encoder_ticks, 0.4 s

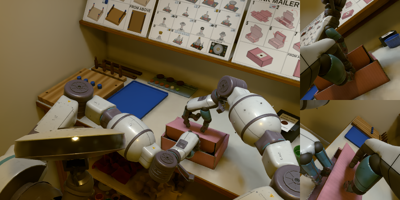R joints 129 36 -84 84 118 -70 -47, 801 -39 954, 1 2 -100, -4 100 2, 26, tips 18 26 153, 22 90 154, 9 54 93. L joints 128 23 -104 125 9 -102 105, 725 -76 906, 65 3 -76, -76 -3 -65, 0, tips 20 -50 153, 30 -64 155, 6 -64 153. Torso joints 281. Base. Camera -223 -468 1852, 69 44 -57, 54 -84 0
3515,2454,1092,3002,3393,1253,1513,26,18,26,153,22,90,154,9,54,93,3499,2307,868,3470,2150,889,3241,0,20,-50,153,30,-64,155,6,-64,153,281,0,0,2048

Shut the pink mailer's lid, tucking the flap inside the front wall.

3508,2457,1092,3006,3394,1256,1514,25,26,26,154,22,90,155,9,55,93,3499,2305,863,3468,2137,886,3241,0,22,-59,150,29,-54,152,6,-65,153,281,0,0,2048
